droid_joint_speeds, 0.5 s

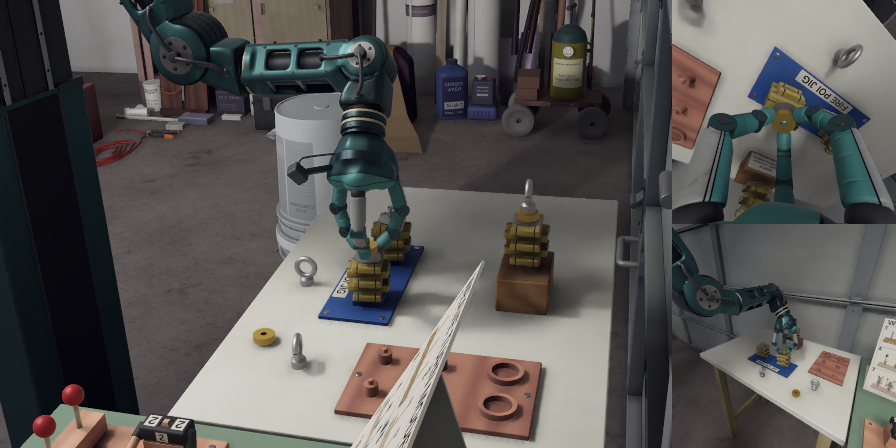R joints -11 23 71 -39 -89 -97, 522 19 96, 0 1 -100, -29 96 1, 23, tips 0 -20 152, 17 10 152, -17 10 152. Torso joints 809. Base. Camera 1071 -977 647, -47 78 -42, 87 49 -5

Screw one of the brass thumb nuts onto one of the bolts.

[0.15, 0.60, -1.12, 0.61, -0.68, 1.96, 0.94, 0.000, 0.000, 0.000, 0.002, 0.000, 0.000, 0.000, 0.000, 0.002, 0.000, 0.000, 0.000, 0.000]
